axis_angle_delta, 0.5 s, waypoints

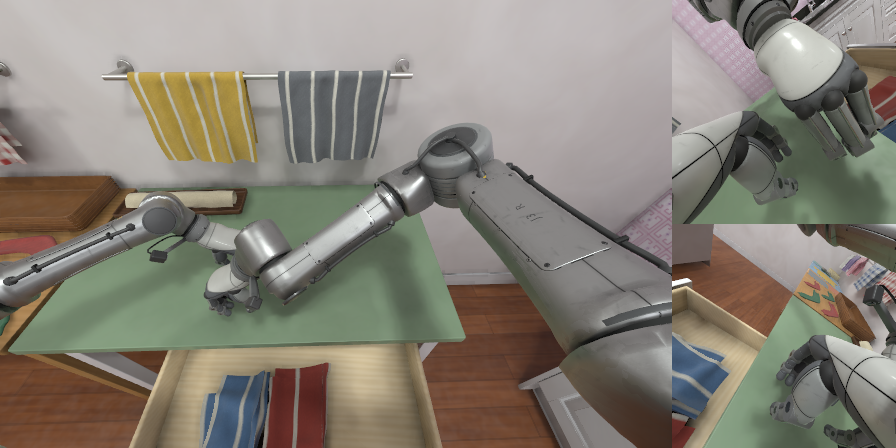R 399 225 877, -1 -6 -100, 5 100 -6, 33, tips 15 26 134, 25 75 136, 6 75 135, -12 76 131. L 504 236 876, 0 -8 -100, -4 100 -8, 32, tips 15 -26 134, 25 -75 135, 6 -75 135, -12 -76 132. Base. Head 0 46. Camera 136 4 1427, 70 0 -72, 0 -100 0

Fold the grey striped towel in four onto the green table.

right position: 11.9 -12.7 3.7; rotation: 0.22 0.24 -0.95 28.0; gripper: 3.5; thumb: 0.0 -0.2 0.0; index: 0.0 0.3 0.0; middle: 0.0 0.2 0.0; ring: 0.0 0.2 0.0
left position: 9.2 -2.1 3.8; rotation: -0.09 0.29 0.95 28.1; gripper: 3.6; thumb: 0.0 0.3 0.0; index: 0.0 -0.2 0.0; middle: 0.0 -0.3 0.0; ring: 0.0 -0.2 0.0
base: 0.0 0.0 0.0
